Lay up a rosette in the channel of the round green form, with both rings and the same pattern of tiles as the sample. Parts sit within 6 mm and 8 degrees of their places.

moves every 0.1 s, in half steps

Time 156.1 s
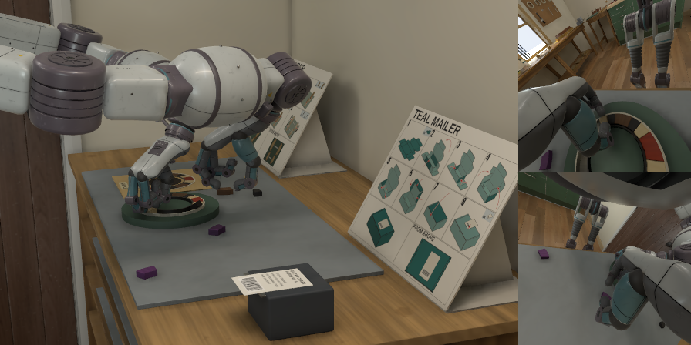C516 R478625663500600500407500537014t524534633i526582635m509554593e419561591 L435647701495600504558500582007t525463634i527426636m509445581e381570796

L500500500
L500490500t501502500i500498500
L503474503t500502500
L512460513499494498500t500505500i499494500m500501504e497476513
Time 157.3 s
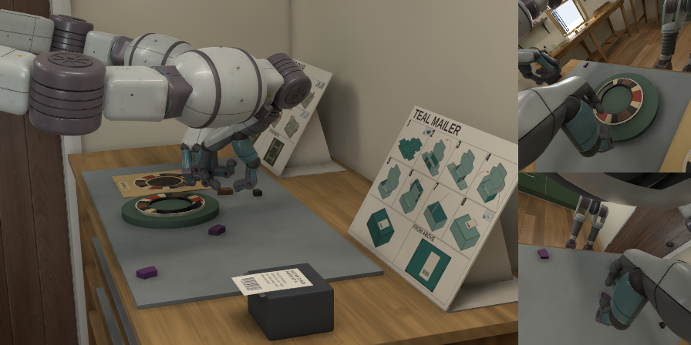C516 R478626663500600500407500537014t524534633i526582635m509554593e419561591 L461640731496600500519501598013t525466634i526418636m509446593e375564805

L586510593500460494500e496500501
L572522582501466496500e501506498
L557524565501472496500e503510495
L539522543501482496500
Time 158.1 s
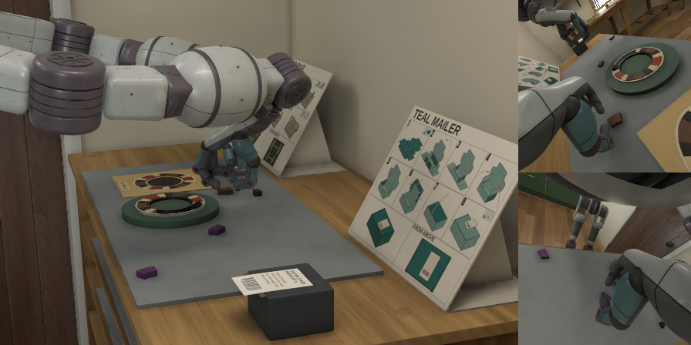C516 R478626663500600500407500537014t524534633i526582635m509554593e419561591 L479645751499600499490500599013t525466634i526418636m509446593e376566803

hold
hold
L488512495
L478524489500498500500
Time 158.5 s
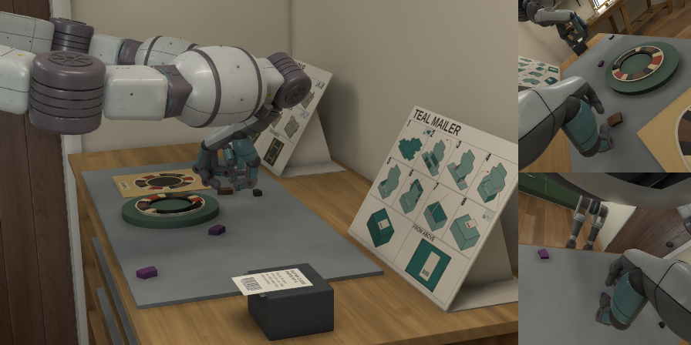C516 R478625663500600500407500537014t524534633i526582635m509554593e419561591 L479645751500600500490500599013t525466634i526418636m509446593e375566804

L476530490
L484522494
L494514500
L498510499
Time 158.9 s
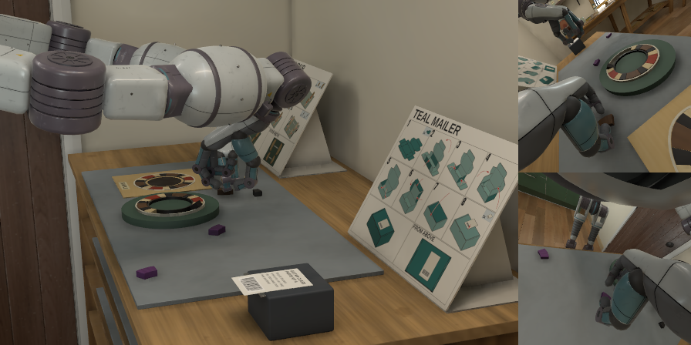C516 R478625663500600500407500537014t524534633i526582635m509554593e419561591 L475650749500600500489500599013t525466634i526418636m509446593e373568805

L498508499
hold
hold
hold
Lt499497500i500504500
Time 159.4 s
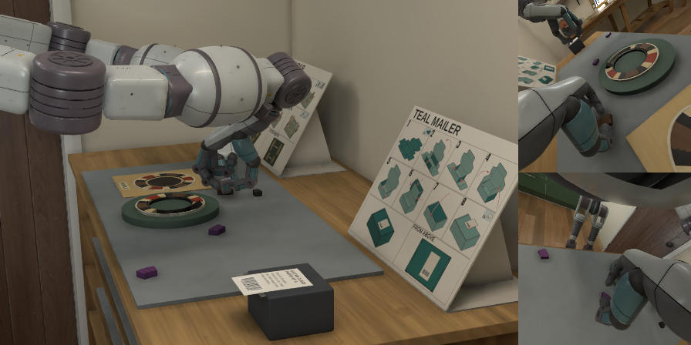C516 R478625663500600500407500537014t524534633i526582635m509554593e419561591 L475651749500600500489500599013t525466634i526418636m509446593e372569805

L502502499t500495500i501506500
hold
Lt500497499i501506499
Li501506500
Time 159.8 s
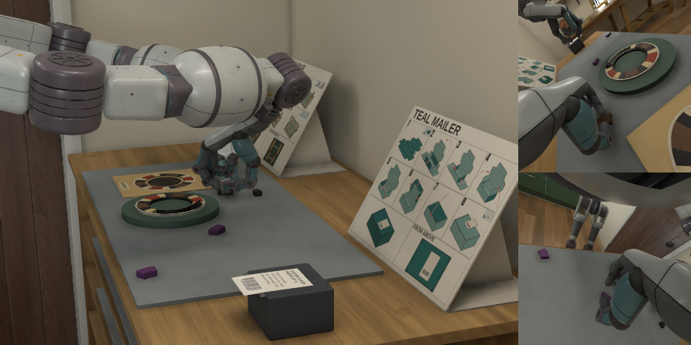C516 R478626663500600500407500537014t524534633i526582635m509554593e419561591 L475651749500600500489500599006t525462634i527424636m509446593e373569805

Lt500502499i500501499
Lt500499498i500502498m500500497
Lm500501496
Lt500496499i500503499
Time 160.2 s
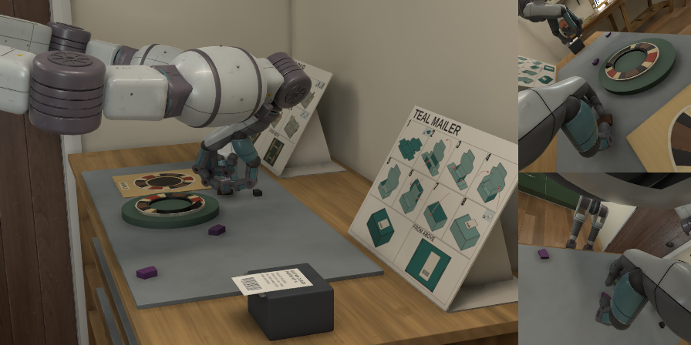C516 R478626663500600500407500537014t524534633i526582635m509554593e419561591 L475651749500600500489500599007t524463633i527426635m509446590e373569805

L500496500m500500496
L500482500m500500496
L499466498502498499500i501504499m500500496e499476511
L494452485502494499500m500500496
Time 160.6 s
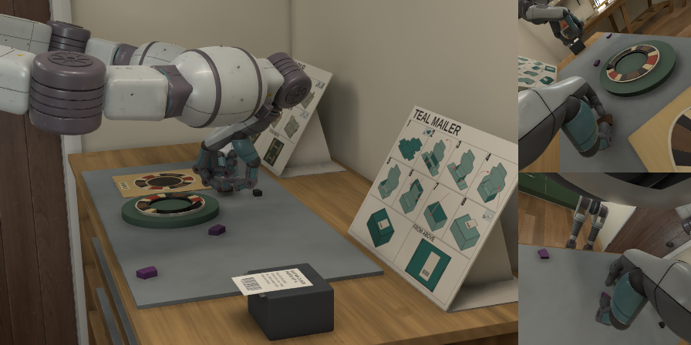C516 R478626663500600500407500537014t524534633i526582635m509554593e419561591 L475648749500600500488500599006t524463633i527426635m509446586e372567806

L487448466502486501500m500500496
L471456431505474503500
L461466403507462502500m500499498e482464526
L454482386507456502500e490462517
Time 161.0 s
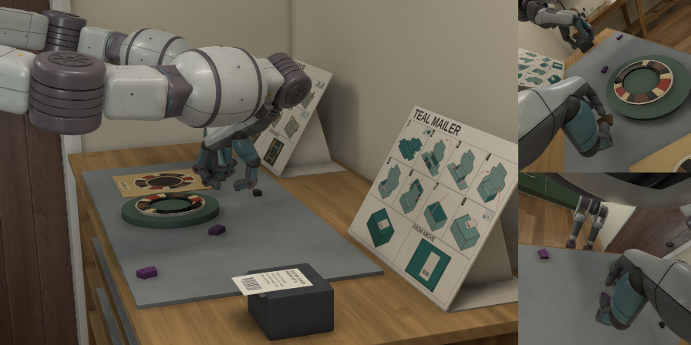C516 R478626663500600500407500537014t524534633i526582635m509554593e419561592 L470639737499600504472496596006t524463633i527426636m509446582e369561811

L454494384507454502500e504466505
L457504387507454502500e515474494
L458510391505456503500e524482483
L464514406503462503500e527492478
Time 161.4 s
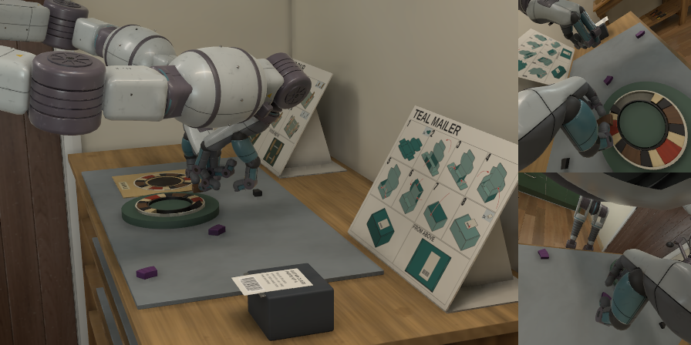C516 R478626663500600500407500537014t524534633i526582635m509554593e419561591 L461639715495600509444490582007t524463633i527426636m509445581e372555810

L470520421503470503500e526502474
L479522446502478501500e521510478
L487516466500486500500e513508486
L494508485500492500500e505504495
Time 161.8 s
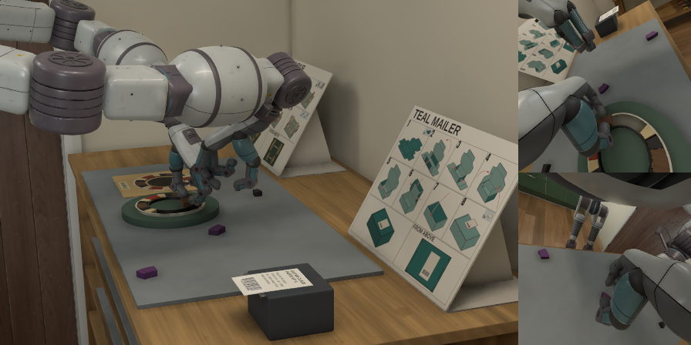C516 R478625663500600500407500537014t524534633i526582635m509554593e419561591 L456643703492599509431488572007t524463633i527426636m509445581e376556805

hold
L500500500
hold
hold
